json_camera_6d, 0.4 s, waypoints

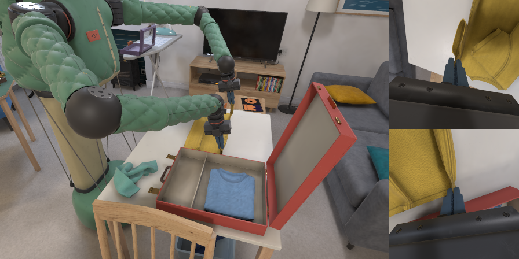R 120 72 987, 21 84 50, 95 -5 -31, 3. L 206 -153 1193, 23 84 49, -94 7 32, 3. Base. Camera 668, 3 -82 -57
{"right": {"position": [0.120, 0.072, 0.987], "rotation": [0.239, -0.540, 0.807, 0.948, -0.048, -0.313], "gripper": 0.003}, "left": {"position": [0.206, -0.153, 1.193], "rotation": [-0.238, 0.540, -0.808, -0.943, 0.069, 0.324], "gripper": 0.003}, "base": [0.000, 0.000, 0.000]}

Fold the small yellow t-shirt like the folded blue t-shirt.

{"right": {"position": [0.098, 0.069, 0.990], "rotation": [0.237, -0.540, 0.807, 0.912, -0.163, -0.377], "gripper": 0.003}, "left": {"position": [0.146, -0.163, 1.203], "rotation": [-0.237, 0.541, -0.807, -0.904, 0.180, 0.387], "gripper": 0.003}, "base": [0.000, 0.000, 0.000]}
